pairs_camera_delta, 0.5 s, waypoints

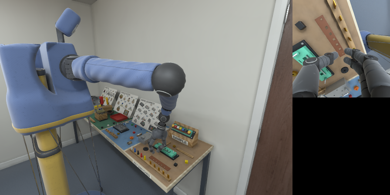R 67 378 999, -20 94 29, -97 -13 -22, 16, tips 0 -20 176, 15 18 178, -15 18 178. Base. Camera 720, -1 -96 -26

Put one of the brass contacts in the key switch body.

position x=-32 y=+54 z=-27 rotation rx=+2.1 ry=+15.0 rz=+7.8 grip=+1 thumb thumb_x=+0 thumb_y=-1 thumb_z=+0 index index_x=+0 index_y=+0 index_z=+0 middle middle_x=+0 middle_y=+0 middle_z=+0 | base forward=+0 left=+0 turn_left=+0.0
